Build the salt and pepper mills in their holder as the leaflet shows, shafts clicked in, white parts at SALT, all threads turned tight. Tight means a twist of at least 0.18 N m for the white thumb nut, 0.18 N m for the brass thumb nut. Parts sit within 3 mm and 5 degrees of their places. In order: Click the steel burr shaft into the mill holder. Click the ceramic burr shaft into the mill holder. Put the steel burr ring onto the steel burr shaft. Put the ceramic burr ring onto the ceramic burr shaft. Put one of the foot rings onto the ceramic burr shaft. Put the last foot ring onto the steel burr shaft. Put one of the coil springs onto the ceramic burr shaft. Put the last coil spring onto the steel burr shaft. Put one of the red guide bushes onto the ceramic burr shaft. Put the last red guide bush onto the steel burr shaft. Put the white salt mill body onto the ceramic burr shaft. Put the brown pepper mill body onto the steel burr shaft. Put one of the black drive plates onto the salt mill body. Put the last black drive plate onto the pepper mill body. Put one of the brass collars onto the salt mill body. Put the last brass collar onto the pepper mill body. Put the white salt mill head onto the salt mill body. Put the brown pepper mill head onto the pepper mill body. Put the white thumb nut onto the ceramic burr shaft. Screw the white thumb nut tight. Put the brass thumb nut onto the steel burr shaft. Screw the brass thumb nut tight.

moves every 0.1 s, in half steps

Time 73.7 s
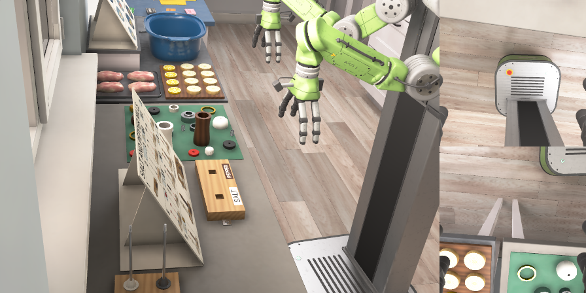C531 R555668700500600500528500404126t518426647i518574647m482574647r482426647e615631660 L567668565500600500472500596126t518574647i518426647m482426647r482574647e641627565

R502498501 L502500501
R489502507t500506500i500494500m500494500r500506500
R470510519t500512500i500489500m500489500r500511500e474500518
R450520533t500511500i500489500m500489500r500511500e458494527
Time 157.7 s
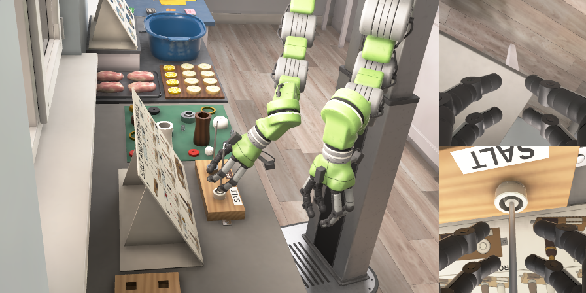C531 R514695541440580500500500400044t518470647i518530646m482522645r482477645e566653617 L572677481501600500560500420021t518518647i518482647m482482646r482518647e600640548

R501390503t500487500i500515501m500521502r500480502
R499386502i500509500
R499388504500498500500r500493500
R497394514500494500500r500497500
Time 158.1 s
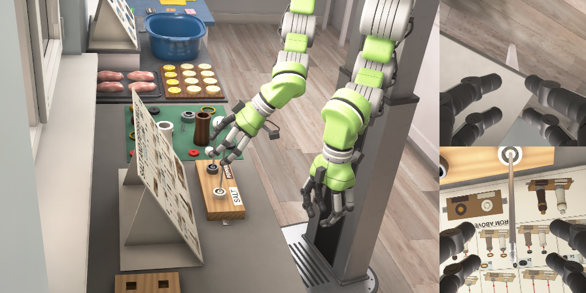C531 R514672541440580499501499400070t518457647i518543647m482542647r482458647e565646614 L572677481501600500560500420021t518518647i518482647m482482646r482518647e600640548

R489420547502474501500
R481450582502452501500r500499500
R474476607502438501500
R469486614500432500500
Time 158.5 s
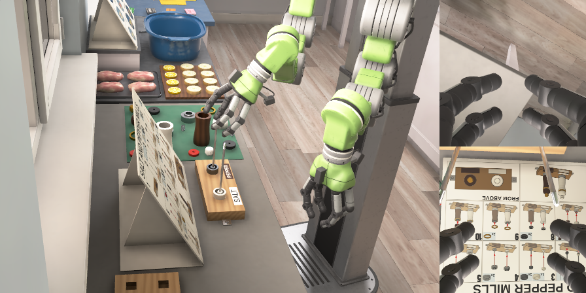C531 R512661551442580484525499403071t518457647i518543647m482543647r482457647e564652629 L572677481500600501560500420021t518518647i518482647m482482646r482518647e600640548

R468494616502430501500e494544621
R470498612502430501500e493530612
R467504609502430501500e496522599
R463512608502430501500e494516581
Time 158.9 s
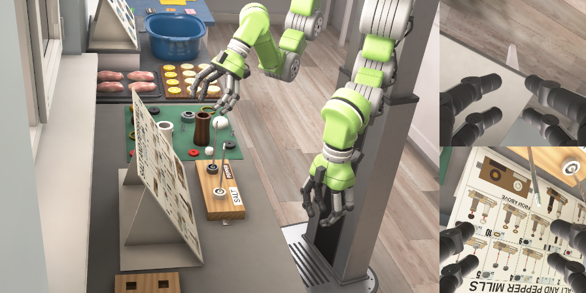C531 R505660577460580455574499432071t518457647i518543647m482543647r482457647e563660653 L572677481500600500560500420021t518518647i518482647m482482646r482518647e600640548

R458522604500430500500e493510561
R455532601500432500500
R451542593500436500500
R450552584502438501500
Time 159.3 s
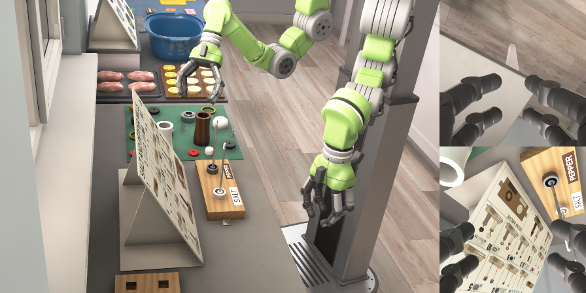C531 R498665595483580442596499470071t518457647i518543647m482543647r482457647e561661663 L572677481500600500561500420021t518518647i518482647m482482646r482518647e600640548

R447560576502442501500
R446566572499444502500
R446568568499446502500
R446570568502446501500
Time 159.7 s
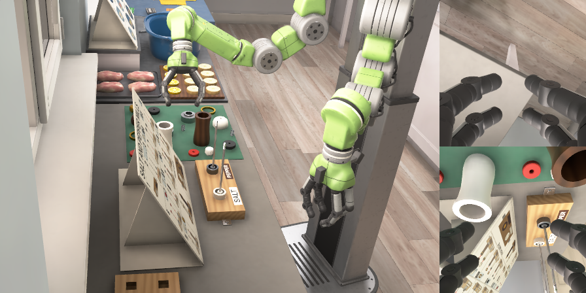C531 R486680612511579440598499517071t518457647i518543647m482543647r482457647e549658666 L572677481500600500560500420021t518518647i518482647m482482646r482518647e600640548

R446570566502446501500
R446570566501448503500
R447570564501448503500
R450568561501450503500
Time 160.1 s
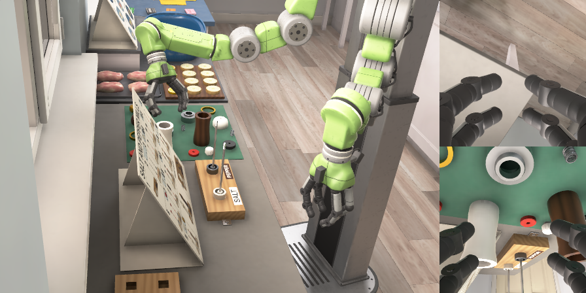C531 R475695626533579449585499553071t518457647i518543647m482543647r482457647e530649667 L572677481500600500560500420021t518518647i518482647m482482646r482518647e600640548

R460556551501458503500
R471540538503470503500
R486520521502484505500
hold
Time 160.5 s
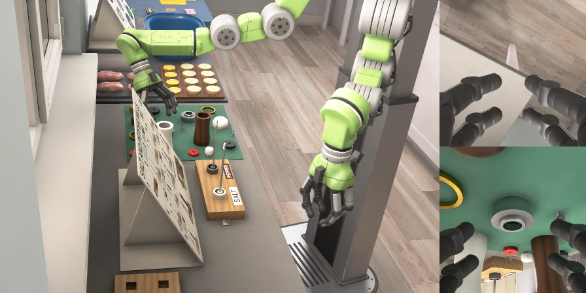C531 R468704635544579458570499571071t518457647i518543647m482543647r482457647e517641667 L572677481501600500560500420021t518518647i518482647m482482646r482518647e600640548

hold
R504498501502500501500
hold
R500500500
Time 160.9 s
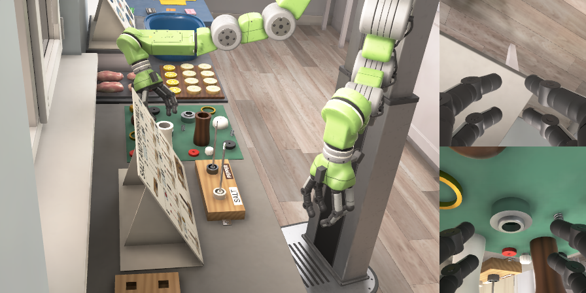C531 R468704635543580458570499572071t518457647i518543647m482543647r482457647e517642667 L572677481500600500561500420021t518518647i518482647m482482646r482518647e600640548

hold
R503500499
R513510492
R523522483
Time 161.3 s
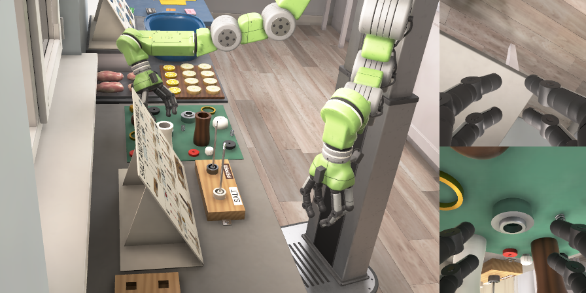C531 R469705634543580458570499572071t518457647i518543647m482543647r482457647e518643667 L572677481501600500560500420021t518518647i518482647m482482646r482518647e600640548

R528530476
R528532476
R521526482
R514518490
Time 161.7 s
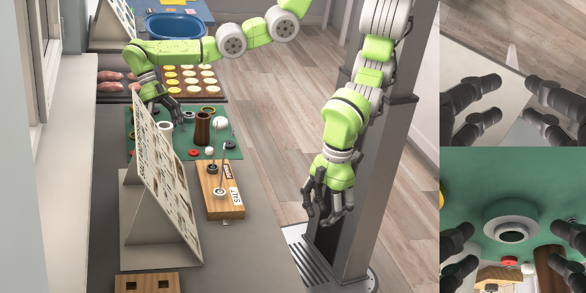C531 R474712629544580459570499572071t518457647i518543647m482543647r482457647e522648665 L572677481501600500560500420021t518518647i518482647m482482646r482518647e600640548

hold
hold
hold
Rt500505500i500495500m500495500r500506500
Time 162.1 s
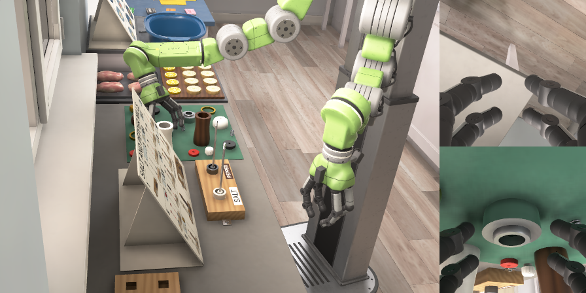C531 R475712628543580458570499572071t518457647i518543647m482543647r482457647e523648665 L572677481501600500560500420021t518518647i518482647m482482646r482518647e600640548

Rt500511500i500489500m500489500r500511500
R502500501t500512500i500488500m500488500r500512500
Rt500512500i500488500m500488500r500512500
Rt500502499i500497499m500496499r500504499
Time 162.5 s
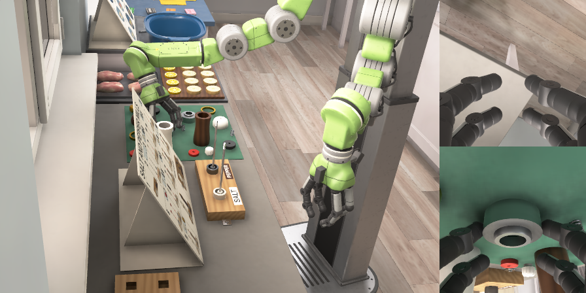C531 R475713628543580458570499572051t518467647i518534647m482530647r482470647e523648665 L572677481501600500560500420021t518518647i518482647m482482646r482518647e600640548

Rt500505498i500493498m500494498r500506498
Rt500508497i500487496m500491497r500509497
Rt500509498i500487497r500509498
R502482501t500511498i500485497m500491498r500509498
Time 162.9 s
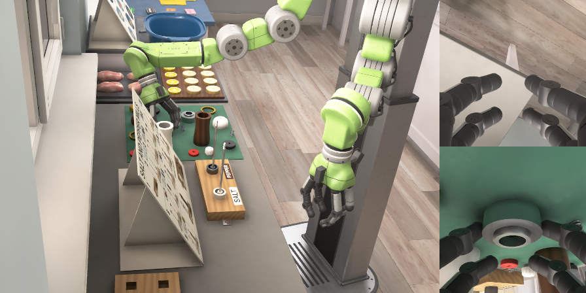C531 R475713628543580458570499572049t518467646i518532646m482523644r482477644e523649665 L572677481501600500560500420021t518518647i518482647m482482646r482518647e600640548

R505456498499502502500t500512498
R510432491499510502500
R520414480498520499500r500501500
R531408467499530497500
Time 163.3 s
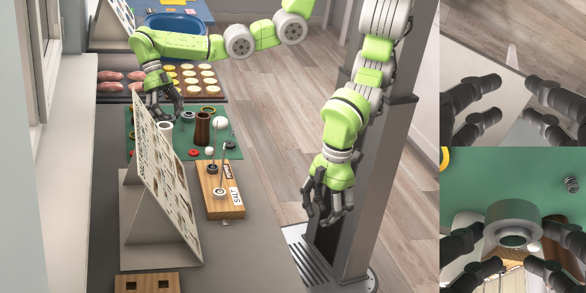C531 R477698625538580454577500564049t518468646i518533646m482518643r482482643e529648665 L572677481501600500560500420021t518518647i518482647m482482646r482518647e600640548

R542414454501542498500
R550422446501550498500
R554428439498554499500
R555432437496556499500
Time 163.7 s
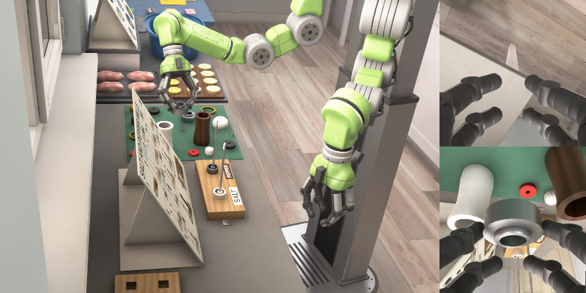C531 R487682613518581444595501532049t518468646i518533646m482518643r482482643e544655665 L572677481501600500561500420021t518518647i518482647m482482646r482518647e600640548

R557432436497558497500
R558434434499558497500
R556436433498560499500
R554442426498564499500
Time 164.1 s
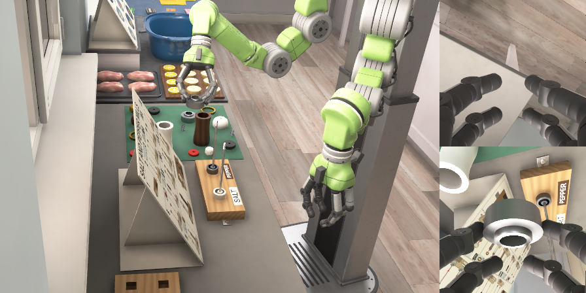C531 R497668598492580441599501489049t518468646i518533646m482518643r482482643e558661663 L572677481501600500560500420021t518518647i518482647m482482646r482518647e600640548

R550448420499566497500
R546454415499568497500
R542462409498572499500
R537472403497572501500
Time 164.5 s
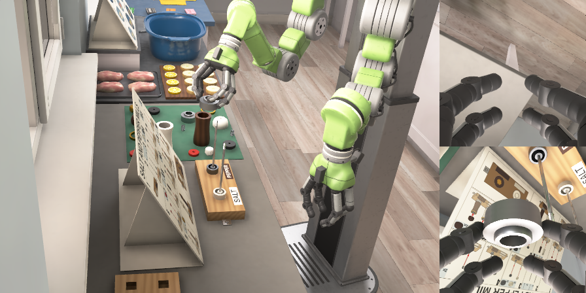C531 R506660579465581452581501441049t518468646i518533646m482518643r482482643e563661656 L572677481501600500560500420021t518518647i518482647m482482646r482518647e600640548

R535480398497574501500
R531488396498574499500
R529494396498574499500
R525496396497574501500
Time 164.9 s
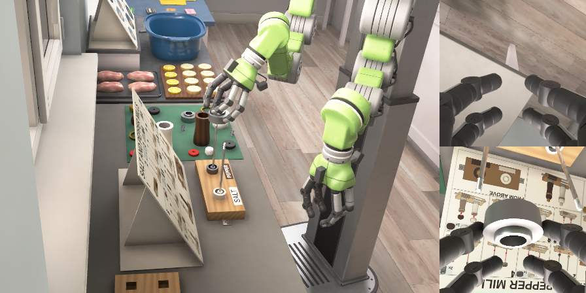C531 R511658557445580477539501408049t518468646i518533646m482518643r482482643e564654635 L572677481501600500560500420021t518518647i518482647m482482646r482518647e600640548

R525498396497572501500
R521504414497560501500
R513516445498540499500
R505522474498522499500
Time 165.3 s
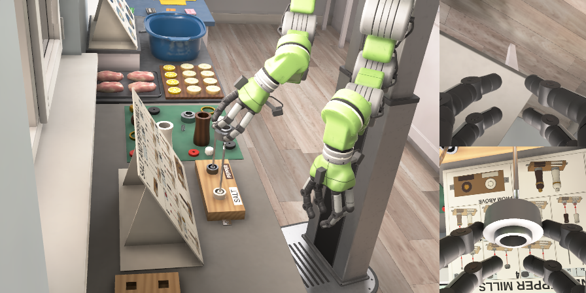C531 R514660541440580500501500400049t518468646i518533646m482518643r482482643e565641613 L572677481500600500560500420021t518518647i518482647m482482646r482518647e600640548

hold
hold
hold
R501500503500500500500
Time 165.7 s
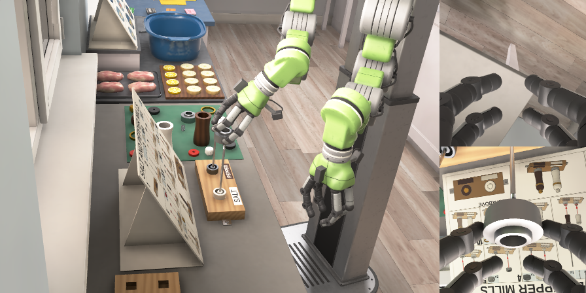C531 R514661541440580500500500400049t518468646i518533646m482518643r482482643e565641612 L572677481501600500560500420021t518518647i518482647m482482646r482518647e600640548

hold
hold
hold
R501516504
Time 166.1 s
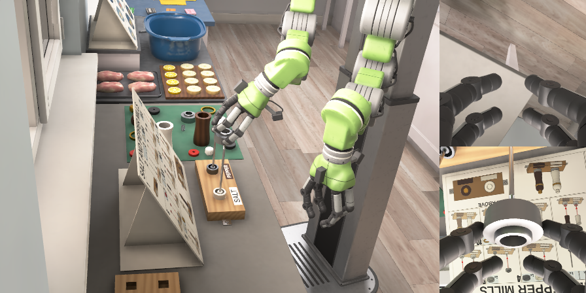C531 R514662541439580500500500400049t518468646i518533646m482518643r482482643e565641611 L572677481501600500561500420021t518518647i518482647m482482646r482518647e600640548

R501538504
R501566503
R501584503
R501596503
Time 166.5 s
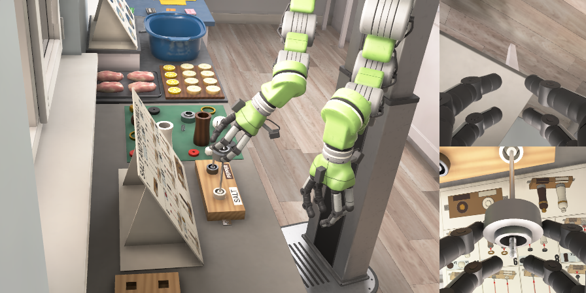C531 R514677541440580501499500400049t518468646i518533646m482518643r482482643e566646614 L572677481501600500560500420021t518518647i518482647m482482646r482518647e600640548

R501600503
R501600503
R503594503
R503574503
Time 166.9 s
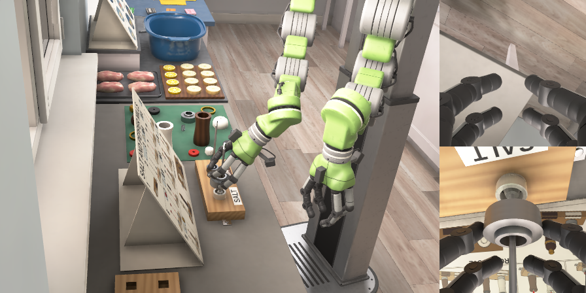C531 R514697541439580501499501400049t518468646i518533646m482518643r482482643e566652616 L572677481501600500560500420021t518518647i518482647m482482646r482518647e600640548

R501554503
R501538503
R501528503
R501516503
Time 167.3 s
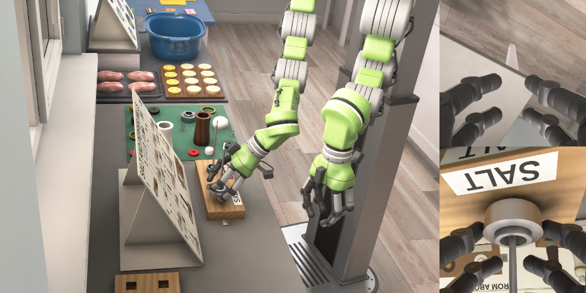C531 R514705541439580501500500400049t518468646i518533646m482518643r482482643e566654617 L572677481501600500560500420021t518518647i518482647m482482646r482518647e600640548

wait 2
Rt500508498i500488498
Rt500503500i500496500
R501498503500502500500t500499500i500501500m500501500
R501492503t500499500i500501500m500502500r500498500
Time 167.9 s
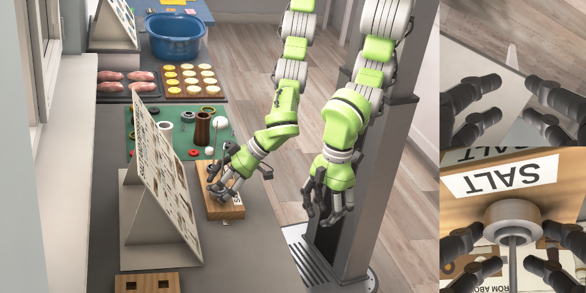C531 R514706541440580501499500400052t518467647i518534647m482518643r482482643e566654617 L572677481500600500560500420021t518518647i518482647m482482646r482518647e600640548

R501468503500500500500t500498500i500502500m500503500r500497500
R501438503t500498500i500502500m500503500r500496500
R501410503t500494500i500505500m500508501r500492501
R501394504500500500500t500490500i500511500m500519502r500481502
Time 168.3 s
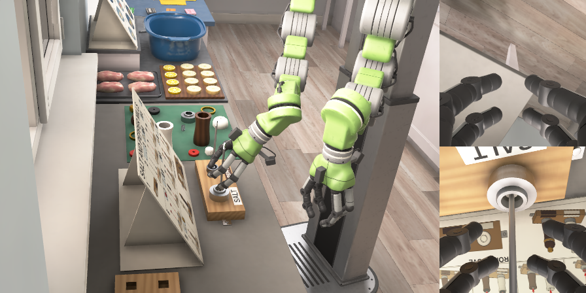C531 R514694541440580500500500400056t518464647i518536647m482521644r482478644e566653617 L572677481501600500560500420021t518518647i518482647m482482646r482518647e600640548

R501384504m500520503r500480503
R499384504t500495500i500505500m500516502r500484502
R495386509502504501500i500501500m500509501
R487394519502510501500i500499500
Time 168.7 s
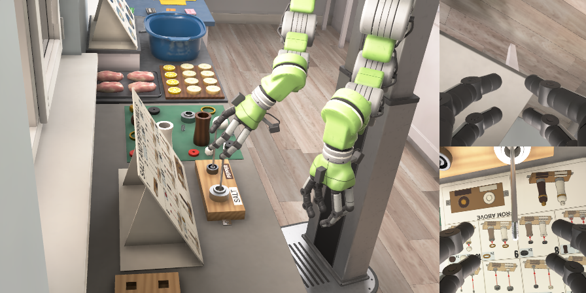C531 R513668542440580500498499400073t518456647i518545647m482542647r482458646e565646613 L572677481501600500560500420021t518518647i518482647m482482646r482518647e600640548

R469424544502522501500r500498500
R450458567500534500500i500499500
R437480579501540498500
R436488581503542499500
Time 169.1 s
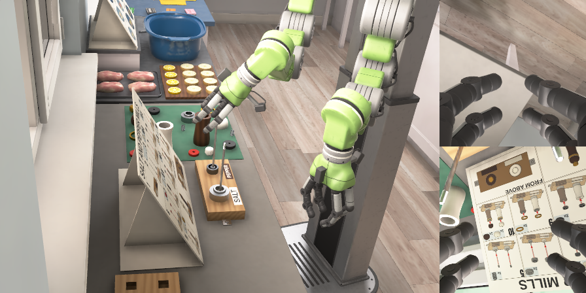C531 R503659556442580514475499403072t518456647i518544647m482543647r482457646e560641614 L572677481500600500560500420021t518518647i518482647m482482646r482518647e600640548

R436492581502542501500
R437492579502540501500
R437490579502540501500
R438490582502540501500
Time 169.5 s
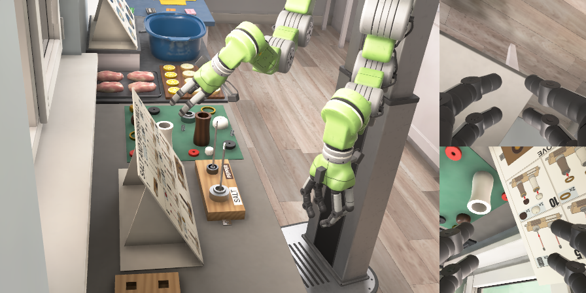C531 R490658572448580531449500414072t518456647i518544647m482543647r482457646e553638618 L572677481500600500560500420021t518518647i518482647m482482646r482518647e600640548

R438490582500540500500
R438490582500540500500
R439490580500540500500
R439492580502540501500
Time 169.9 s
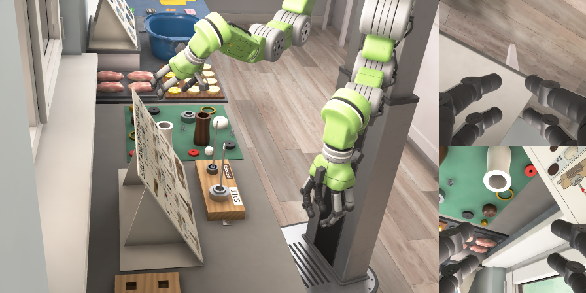C531 R479656587458580543429500430072t518456647i518544647m482543647r482457646e544632622 L572677481500600500560500420021t518518647i518482647m482482646r482518647e600640548

R445496582502540501500
R451502582500540500500
R462514586500538500500
R474524589499538502500
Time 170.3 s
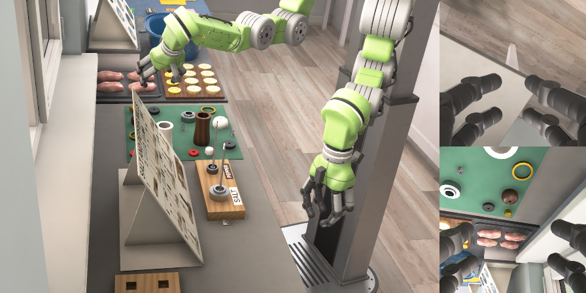C531 R468657605472580553411500454072t518456647i518544647m482543647r482457646e536625627 L572677481500600500560500420021t518518647i518482647m482482646r482518647e600640548

R491542590499538502500
R505556591500536500500
R522568585500532500500
R534574576500528500500
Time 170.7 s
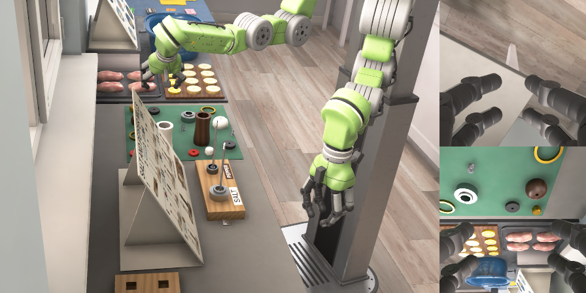C531 R470671625488580559402500481072t518456647i518544647m482543647r482457646e536629637 L572677481500600500560500420021t518518647i518482647m482482646r482518647e600640548

R542576573500526500500
R545578570501526498500
R545580570501524498500
R546582568500524500500
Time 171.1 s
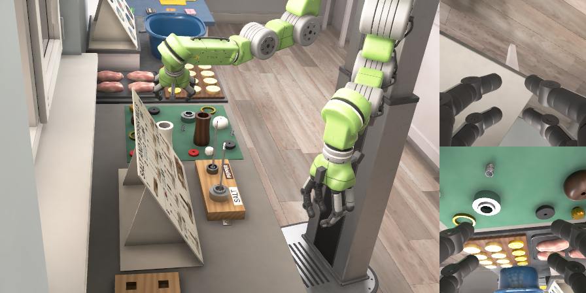C531 R479685638498580560400500496072t518456647i518544647m482543647r482457646e542639646 L572677481500600500561500420021t518518647i518482647m482482646r482518647e600640548

R545580570502524501500
R544576567502522501500
R536562553500518500500
R528546540500514500500
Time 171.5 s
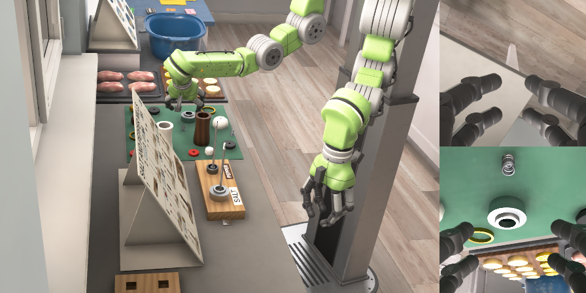C531 R488701651507580560401499512072t518456647i518544647m482543647r482457646e549651654 L572677481500600500560500420021t518518647i518482647m482482646r482518647e600640548

R515524523
Re497466501
hold
hold
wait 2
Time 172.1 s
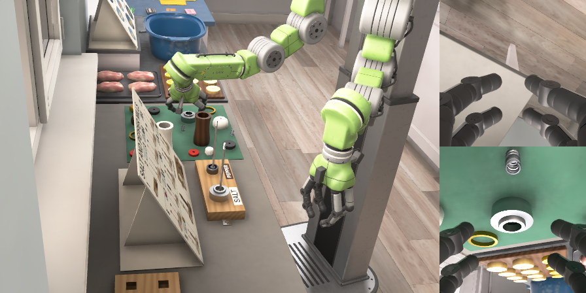C531 R490704653509580560401499515072t518456647i518544647m482543647r482457646e550653656 L572677481501600500560500420021t518518647i518482647m482482646r482518647e600640548

R505512517
R505524532e508516513
R505532538e511516517
R506532536498500499500e512522515 Le498498499
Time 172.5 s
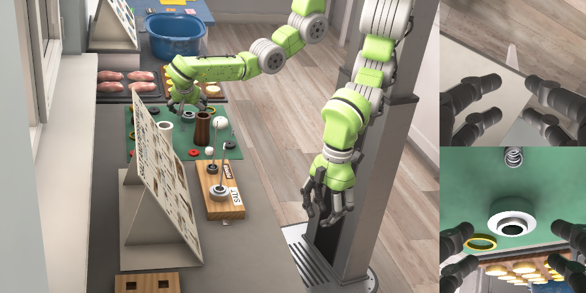C531 R490708658509580560401500515072t518456647i518544647m482543647r482457646e552656658 L572677481500600500560500420021t518518647i518482647m482482646r482518647e600640548

R505526527
R504516518500500500500
R501506509
hold
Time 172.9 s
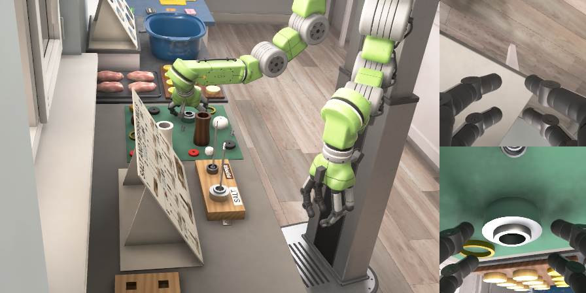C531 R491712662510580559401500516072t518456647i518544647m482543647r482457646e554659660 L572677481501600500561500420021t518518647i518482647m482482646r482518647e600640548

hold
R501500503
Rt500503500i500497500m500497500r500503500
Rt500508500i500492500m500492500r500509500
Rt500512500i500488500m500488500r500512500
Rt500512500i500488500m500488500r500512500
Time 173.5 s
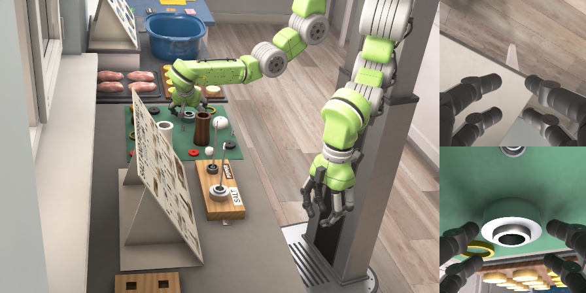C531 R491713662509580559401500516063t518461647i518540647m482539647r482461647e554659660 L572677481501600500560500420021t518518647i518482647m482482646r482518647e600640548

Rt500507500i500492500m500493500r500507500
Rt500503499i500495499m500496499r500505499
Rt500506498i500491498m500493498r500508498
Rt500509497i500487496m500490497r500510497
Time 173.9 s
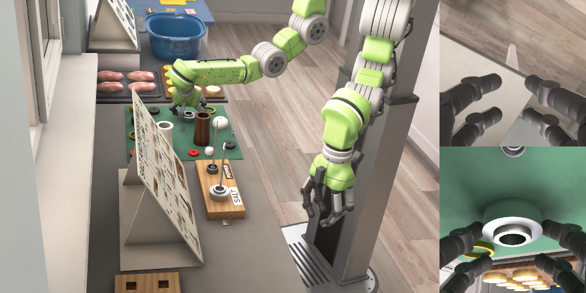C531 R491713662509580559401500515050t518467647i518533647m482529646r482472646e554659660 L572677481501600500560500420021t518518647i518482647m482482646r482518647e600640548

R500494500i500488497
R499476497500498500500t500512498i500485497m500491499r500508499
R496454488500496500500
R484438467500486500500m500497500
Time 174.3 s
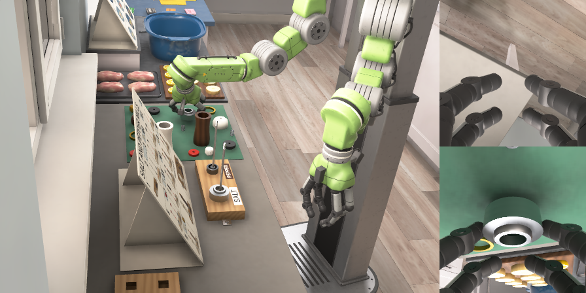C531 R490708661508580560401500514048t518469646i518533646m482518644r482482644e553657660 L572677481501600500560500420021t518518647i518482647m482482646r482518647e600640548

R474432444500476500500t500510498i500484497e481452472
R467434426500468500500
R465440419500466500500
R472446418500464500500
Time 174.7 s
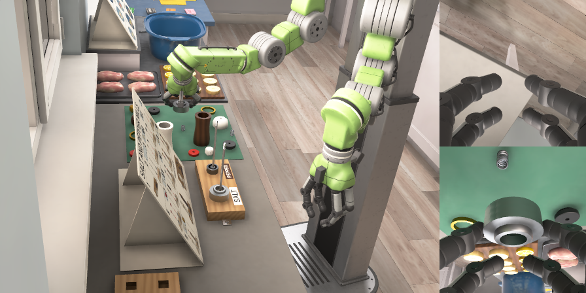C531 R483695647496580560400500493048t518469646i518533646m482517644r482483644e549648653 L572677481501600500560500420021t518518647i518482647m482482646r482518647e600639548

R481444419498462499500
R493446421498462499500
R502450424500462500500
R512452426499462502500
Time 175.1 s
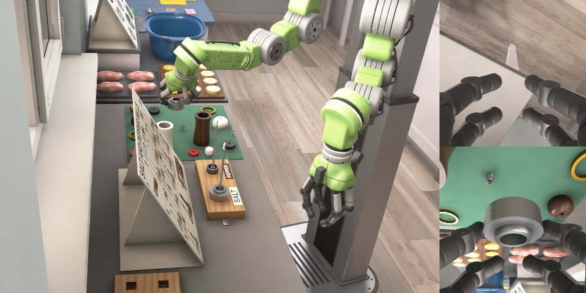C531 R480683629480580557406501466048t518469646i518533646m482517644r482483644e549643646 L572677481501600500560500420021t518518647i518482647m482482646r482518647e600639548

R520456428498464499500
R528458429498464499500
R533462431500462500500
R540464431500462500500
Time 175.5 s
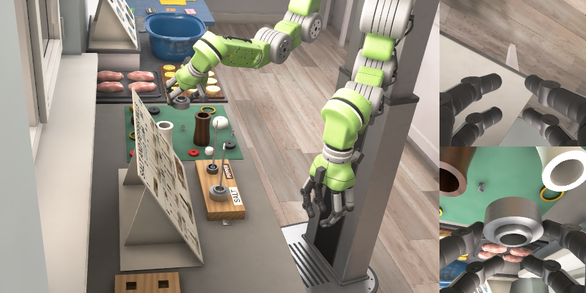C531 R485675613465580549419500441048t518469646i518533646m482517644r482483644e553641642 L572677481501600500560500420021t518518647i518482647m482482646r482518647e600639548

R544464433500462500500
R545464434498462499500
R545464434498464499500
R544464433500464500500
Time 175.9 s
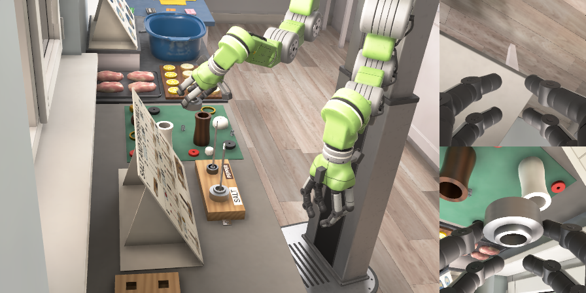C531 R494667598453580537438500422048t518469646i518533646m482517644r482483644e559639639 L572677481501600500560500420021t518518647i518482647m482482646r482518647e600639548

R544462433500462500500
R545464435498462499500
R545466435498462499500
R545470435500462500500
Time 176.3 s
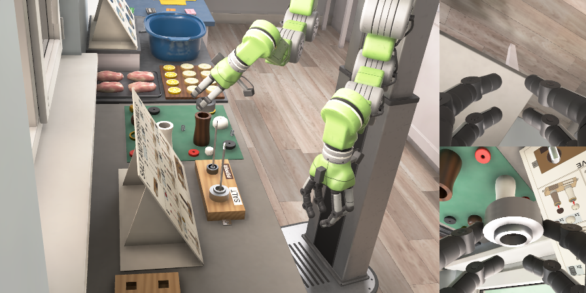C531 R502660583444580523462500408048t518469646i518533646m482517644r482483644e563637636 L572677481501600500560500420021t518518647i518482647m482482646r482518647e600639548

R542478437500464500500
R532502452498474499500
R520524473498484499500
R510522491500492500500
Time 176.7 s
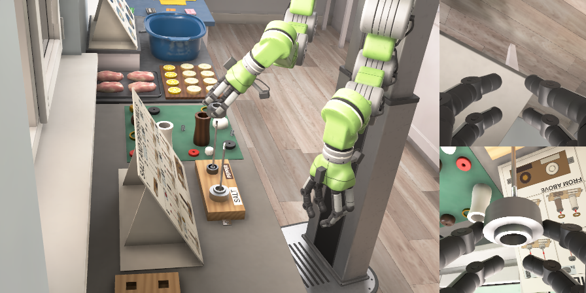C531 R509660571441580512481500402048t518469646i518533646m482517644r482483644e565639633 L572677481501600500560500420021t518518647i518482647m482482646r482518647e600639548

hold
R501500503
R501500504498500499500
hold
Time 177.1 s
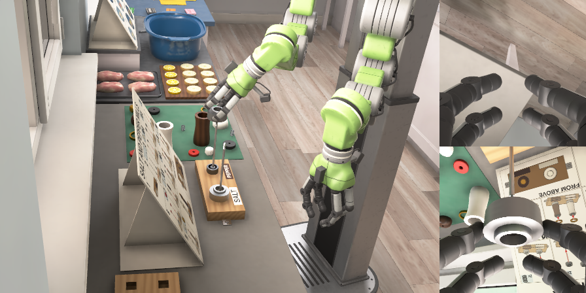C531 R509661571441580511482500402048t518469646i518533646m482517644r482483644e566640633 L572677481501600500560500420021t518518647i518482647m482482646r482518647e600639548

hold
R501516503501500498500
R501538504499500496500
R501566504
